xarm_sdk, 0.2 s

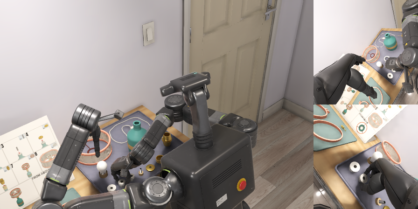R 376 164 783, 0 0 -100, 94 35 0, 16, tips 15 24 124, 15 67 126, 6 44 74, -10 40 66, -21 39 60. L 365 256 1056, 0 0 -100, -91 42 0, 96, tips 15 12 123, 21 -106 124, 4 -106 125, -13 -107 122, -28 -104 102. Base. Camera -534 694 1910, 63 -51 -58, -65 -76 -3
right.set_servo_cartesian([375.8, 163.7, 782.6, 179.9, -0.1, 110.2])
right.set_gripper_position(145)
right.move_thumb(15.0, 23.9, 124.3)
right.move_index(15.0, 66.8, 125.8)
right.move_middle(6.2, 43.7, 74.2)
right.move_ring(-9.6, 40.3, 66.2)
right.move_little(-21.2, 39.1, 59.9)
left.set_servo_cartesian([365.4, 256.3, 1056.3, -179.9, 0.1, -115.0])
left.set_gripper_position(850)
left.move_thumb(15.1, 12.0, 123.1)
left.move_index(21.1, -105.7, 124.2)
left.move_middle(4.0, -106.2, 125.3)
left.move_ring(-12.5, -106.9, 121.5)
left.move_little(-28.1, -104.4, 102.2)
base.move(0.0, 0.0, 0.0)

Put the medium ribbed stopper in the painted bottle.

right.set_servo_cartesian([376.0, 163.9, 782.5, 179.9, -0.1, 110.2])
right.set_gripper_position(6)
right.move_thumb(15.0, 24.9, 124.3)
right.move_index(15.0, 63.8, 124.8)
right.move_middle(6.1, 43.8, 73.7)
right.move_ring(-9.7, 39.9, 65.4)
right.move_little(-20.8, 38.4, 59.4)
left.set_servo_cartesian([365.5, 256.3, 1056.3, -179.9, 0.1, -115.0])
